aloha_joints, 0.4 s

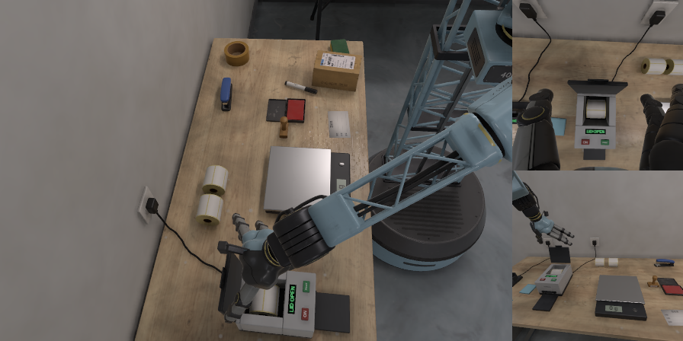R joints 18 67 -44 68 25 37 130, 701 -682 1047, -1 -49 -87, -100 1 0, 152, tips 0 -93 176, 30 123 158, 0 90 178, -30 123 158. Torso joints 676. Camera 966 -556 1901, -53 -12 -84, -11 99 -7
[0.320, 1.173, -0.765, 1.190, 0.442, 0.638, 2.266, 1.00, 0.000, -0.093, 0.176, 0.030, 0.123, 0.158, 0.000, 0.090, 0.178, -0.030, 0.123, 0.158, 0.676]

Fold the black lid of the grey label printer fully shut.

[0.322, 1.177, -0.762, 1.193, 0.442, 0.621, 2.259, 1.00, 0.000, -0.092, 0.176, 0.030, 0.124, 0.157, 0.000, 0.090, 0.178, -0.030, 0.124, 0.157, 0.676]
